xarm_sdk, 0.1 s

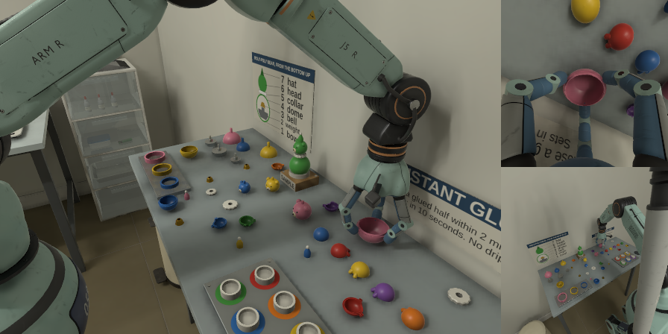R 565 -153 832, -1 0 -100, -9 100 0, 54, tips 0 -34 146, 30 18 146, -30 18 146. Base. Camera 145 -501 1239, 38 79 -47, 89 -45 -4
arm.set_servo_cartesian([564.9, -153.5, 832.2, -179.9, -0.3, -175.0])
arm.set_gripper_position(323)
arm.move_thumb(0.0, -34.5, 146.1)
arm.move_index(30.4, 17.6, 146.0)
arm.move_middle(-30.4, 17.9, 146.2)
base.move(0.0, 0.0, 0.0)

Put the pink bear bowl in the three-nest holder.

arm.set_servo_cartesian([564.9, -153.5, 839.2, -179.8, -0.3, -175.0])
arm.set_gripper_position(236)
arm.move_thumb(0.0, -23.9, 143.3)
arm.move_index(16.4, 10.0, 141.6)
arm.move_middle(-16.8, 10.0, 142.2)
